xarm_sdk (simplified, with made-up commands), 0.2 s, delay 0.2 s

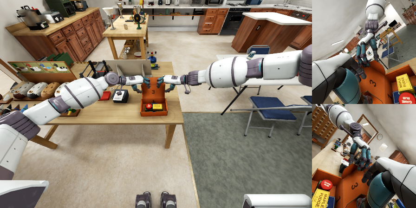R 734 -55 993, 26 38 -89, 31 84 45, 49, tips 22 24 153, 30 93 154, 6 94 154. L 730 90 993, 28 -37 -89, -33 83 -45, 52, tips 21 -20 153, 30 -92 154, 6 -92 154. Base. Head 0 50. Camera 119 0 1534, 64 0 -77, 0 -100 0
right.set_servo_cartesian([733.6, -54.5, 992.5, 152.9, 5.9, 156.9])
right.set_gripper_position(347)
right.move_thumb(21.7, 24.4, 152.7)
right.move_index(29.9, 92.9, 154.3)
right.move_middle(5.9, 93.7, 154.4)
left.set_servo_cartesian([729.7, 89.5, 992.6, -153.2, 6.6, -155.0])
left.set_gripper_position(373)
left.move_thumb(21.3, -19.7, 153.2)
left.move_index(29.6, -92.2, 154.4)
left.move_middle(6.0, -92.5, 154.3)
base.move(0.0, 0.0, 0.0)
head.move(-0.1, 50.0)

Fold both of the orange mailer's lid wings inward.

right.set_servo_cartesian([742.1, -100.6, 1011.7, 159.7, 17.6, 160.5])
right.set_gripper_position(343)
right.move_thumb(22.4, 25.2, 153.8)
right.move_index(29.9, 93.0, 154.3)
right.move_middle(5.8, 93.2, 154.4)
left.set_servo_cartesian([729.6, 130.8, 1025.1, -161.0, 19.5, -157.8])
left.set_gripper_position(306)
left.move_thumb(21.5, -22.0, 153.4)
left.move_index(29.6, -85.3, 154.4)
left.move_middle(6.0, -85.8, 154.3)
base.move(0.1, 0.0, 0.0)
